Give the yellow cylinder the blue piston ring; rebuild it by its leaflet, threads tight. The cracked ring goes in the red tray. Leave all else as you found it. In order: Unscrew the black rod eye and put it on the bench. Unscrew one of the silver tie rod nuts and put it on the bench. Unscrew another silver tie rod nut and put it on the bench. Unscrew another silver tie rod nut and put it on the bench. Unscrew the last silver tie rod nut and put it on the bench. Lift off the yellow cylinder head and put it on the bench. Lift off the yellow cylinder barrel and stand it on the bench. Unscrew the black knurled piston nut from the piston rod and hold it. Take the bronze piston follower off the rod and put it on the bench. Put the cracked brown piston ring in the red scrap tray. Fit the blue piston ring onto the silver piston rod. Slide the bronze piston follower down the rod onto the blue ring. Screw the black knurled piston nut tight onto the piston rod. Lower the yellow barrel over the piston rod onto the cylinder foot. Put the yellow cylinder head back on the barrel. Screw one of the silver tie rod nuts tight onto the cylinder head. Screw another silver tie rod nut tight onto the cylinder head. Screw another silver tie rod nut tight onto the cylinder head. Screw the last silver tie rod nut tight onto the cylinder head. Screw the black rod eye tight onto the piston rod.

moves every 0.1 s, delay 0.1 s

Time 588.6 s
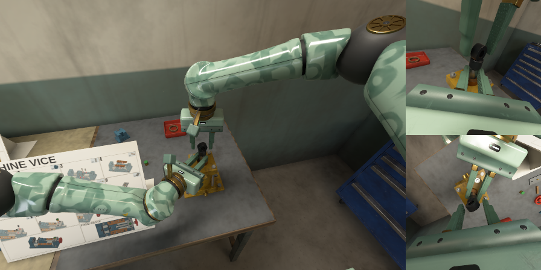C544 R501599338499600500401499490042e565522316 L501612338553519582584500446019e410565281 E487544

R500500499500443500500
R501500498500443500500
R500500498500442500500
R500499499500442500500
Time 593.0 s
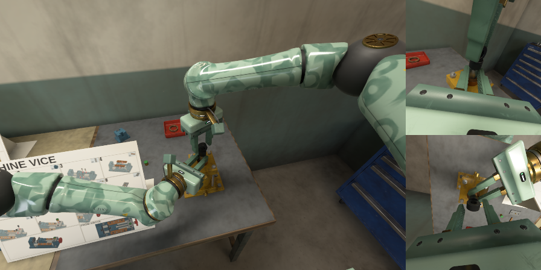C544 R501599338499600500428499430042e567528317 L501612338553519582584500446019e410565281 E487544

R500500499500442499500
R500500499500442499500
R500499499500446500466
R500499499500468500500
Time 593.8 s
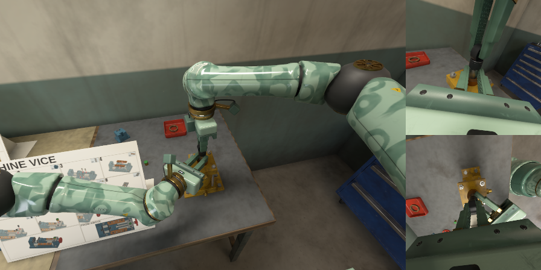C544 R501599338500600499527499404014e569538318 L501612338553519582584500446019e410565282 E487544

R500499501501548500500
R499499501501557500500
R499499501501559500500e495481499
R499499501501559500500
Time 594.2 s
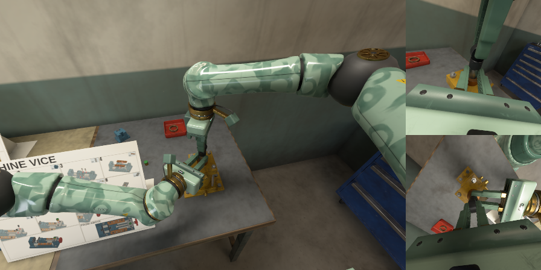C544 R501599338500600499449499414014e568531317 L501612338553519582584500446019e409565282 E487544

R499499501501559501500
R499499502501559501500
R499499502501559501500
R499499502502559501500
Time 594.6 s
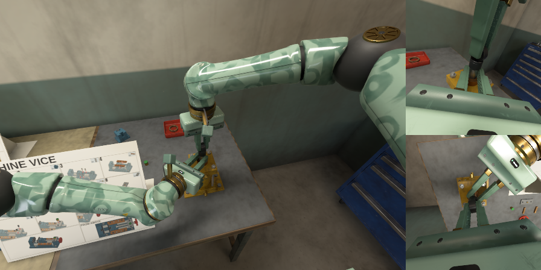C544 R501599338500600499403500475014e566525317 L501612338553519582584500446019e410565282 E487544

R499499502502559500500e492478495
R499499502502560501500
R499498502502559501500
R499498502502559501500
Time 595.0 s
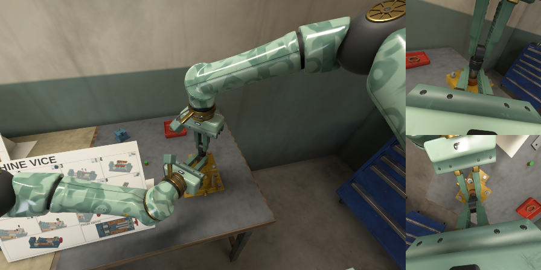C544 R501600338500600500420500560014e563517315 L501612339553519582584500446019e410565282 E487544

R499498502502555500500
R499498503502535500500
hold
R499498503502503501500
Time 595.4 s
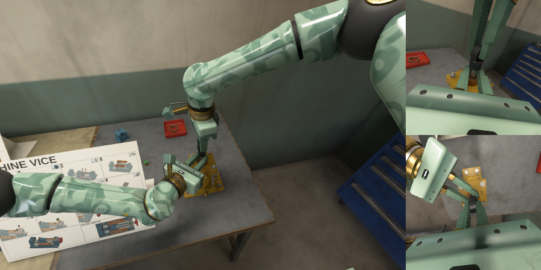C544 R501600338501600499471501596014e558511313 L501612339553519582584499446019e410565282 E487544

hold
R499498502502501501528
hold
hold
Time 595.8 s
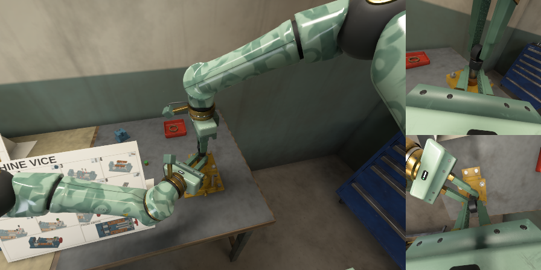C544 R501600338500600500471500596035e558511313 L501612338553519582584500446019e410565281 E487544

hold
R501499500501496500500
R501500499501476500500
R500500499500454500500
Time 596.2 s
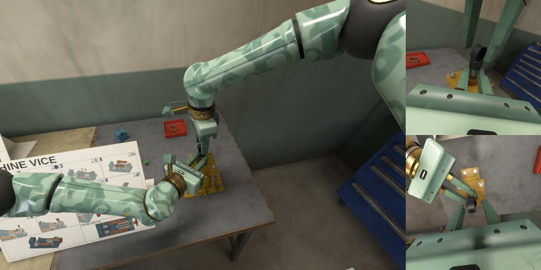C544 R501600339500600501457499590042e560512313 L501612338553519582584500446019e410565282 E487544

R500500499500443499500e510516505
R500500499500442499500
R500499498499443500500
R500499499500442500500
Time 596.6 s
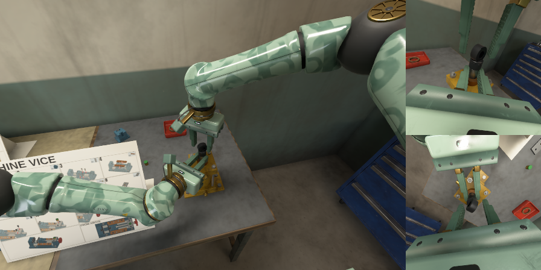C544 R501599338499600500403499524042e564520315 L501612338553519582584500446019e410565281 E487544

R501500499500442500500
R500500499500443499500
R500500499500443499500
R500500498500442500500
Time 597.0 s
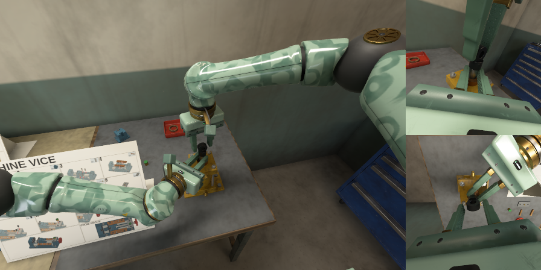C544 R501599338499600500415500448042e567526317 L501612338553519582584500446019e410565281 E487544

R500500498500442500500
R500500499500442500500
R500499499500443500500
R501499499500447500466
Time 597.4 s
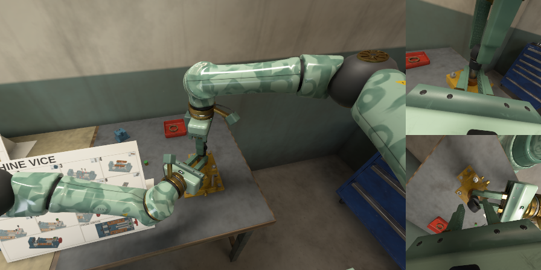C544 R501599338499600500488500401042e568534317 L501612338553519582584500446019e410565281 E487544

R501500499500468499500
R500500499500489499500
hold
R499499500500505500500
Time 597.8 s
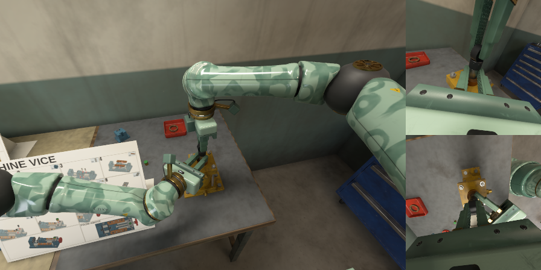C544 R501599338501600499529499404014e569538318 L501612338553519583584500446019e410565282 E487544

R499499500501526500500
R499499501501548500500
R499499501501557501500
R499499501501559501500
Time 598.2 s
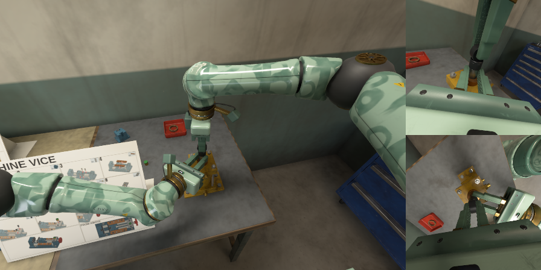C544 R501599338500600499481499402014e568535318 L501612338553519583584500446019e409565282 E487544

R499499501501560500500e495478498
R499499502501560500500
R499499502501559501500
R499499502502559501500
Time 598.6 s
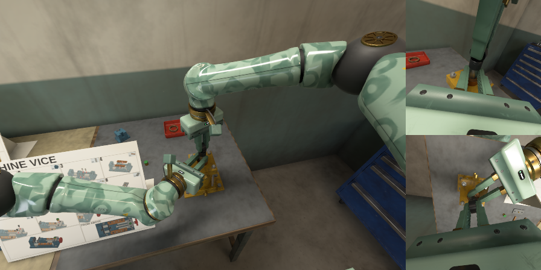C544 R501600338500600499411499454014e567527317 L501612339553519582584500446019e410565282 E487544

R499498502502560501500
R499498503502559501500
R499498503502559500500
R499498503502559500500
